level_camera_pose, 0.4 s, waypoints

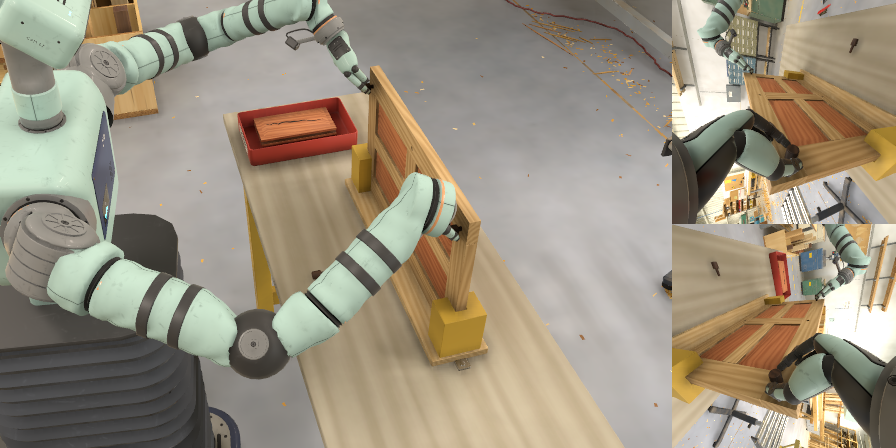R 181 786 868, 57 81 16, -27 0 96, 12, tips 14 23 105, 14 56 105, 6 38 53. L 56 785 1301, 54 82 17, -30 0 95, 11, tips 14 -23 104, 14 -56 105, 5 -38 53. Base. Camera 1075, 0 67 75, 100 0 0
R545696467557581516473500596012t500500500i500500500m500500500 L514696575554582517470500595011t500500500i500500500m500500500 B500500500

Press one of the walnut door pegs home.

R539696465569570520473500596035t499481500i499518500m500499507 L505707565554582517470500595017t499504500i499496500m500500507
